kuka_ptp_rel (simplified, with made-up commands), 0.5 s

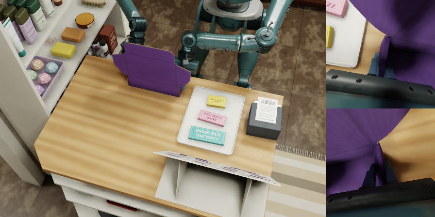R joints 76 69 -84 111 -121 62 51, 520 -322 862, 53 0 -85, -3 -100 -2, 22. L joints 74 -4 -83 75 -137 86 76, 530 -103 846, 50 -1 -87, -3 -100 0, 9. Torso joints 322. Base. Camera 1457 163 2051, -54 -21 -82, -30 95 -4

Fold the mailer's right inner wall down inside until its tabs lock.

R: PTP_REL {A1 0.07, A2 0.19, A3 0.06, A4 0.29, A5 -0.03, A6 0.14, A7 -0.10}
R: GRIP(36.5)
L: PTP_REL {A1 0.03, A2 0.18, A3 0.02, A4 0.46, A5 -0.04, A6 0.18, A7 0.19}
L: GRIP(0.0)
